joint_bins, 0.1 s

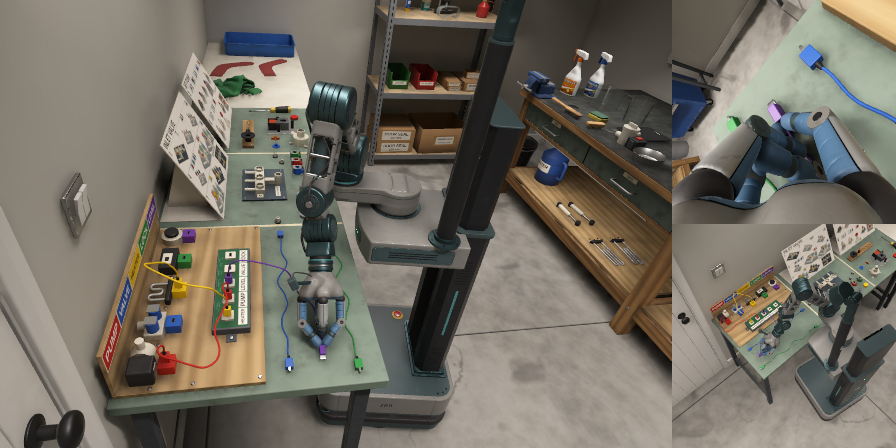R joints 1 -75 34 131 -17 -25 155, 266 455 19, -8 68 -73, 8 -72 -68, 0, tips 0 21 128, 8 0 156, 0 -19 96, -9 0 156. Torso joints 585. Base. Camera 292 1101 834, -4 -80 -59, -100 -1 8

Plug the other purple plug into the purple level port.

128 128 123 129 129 131 129 0 128 128 128 128 128 128 128 128 128 128 128 128 128 128 128 128
